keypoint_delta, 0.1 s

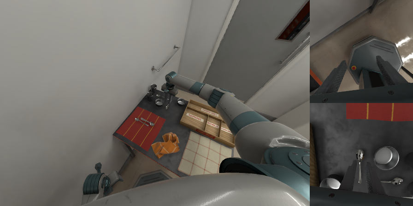R 117 708 605, 0 100 -1, -81 0 59, 25. L -247 814 15, 3 100 0, 79 -2 62, 83. Base. Head -12 50. Camera 1589, 0 77 64, 100 0 0

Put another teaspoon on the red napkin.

R515508522508501505493500499 L500500500 B500500500
